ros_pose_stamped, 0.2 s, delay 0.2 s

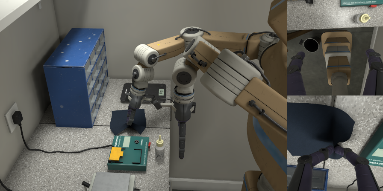R 552 -253 43, 27 4 -96, -15 99 0, 0, tips 0 -9 145, 0 6 144. L 346 15 193, 0 0 -100, 0 -100 0, 126, tips 0 75 146, 0 -74 147. Camera 392 769 836, 8 -84 -54, -100 -8 -2
right_pose: {position: {x: 0.5517, y: -0.2532, z: 0.0430}, orientation: {x: -0.076, y: 0.988, z: 0.010, w: 0.137}}
right_gripper: {position: 0.0000}
right_thumb: {thumb_x: 0.0000, thumb_y: -0.0095, thumb_z: 0.1445}
right_index: {index_x: 0.0000, index_y: 0.0061, index_z: 0.1441}
left_pose: {position: {x: 0.3463, y: 0.0147, z: 0.1925}, orientation: {x: -1.000, y: 0.000, z: 0.001, w: 0.001}}
left_gripper: {position: 0.1261}
left_thumb: {thumb_x: 0.0000, thumb_y: 0.0746, thumb_z: 0.1460}
left_index: {index_x: 0.0000, index_y: -0.0740, index_z: 0.1465}

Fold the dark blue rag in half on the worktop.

right_pose: {position: {x: 0.5518, y: -0.2551, z: 0.0444}, orientation: {x: -0.076, y: 0.988, z: 0.010, w: 0.136}}
right_thumb: {thumb_x: 0.0000, thumb_y: 0.0034, thumb_z: 0.1387}
right_index: {index_x: 0.0000, index_y: -0.0111, index_z: 0.1359}
left_pose: {position: {x: 0.3464, y: 0.0148, z: 0.1924}, orientation: {x: -1.000, y: 0.000, z: 0.000, w: 0.001}}
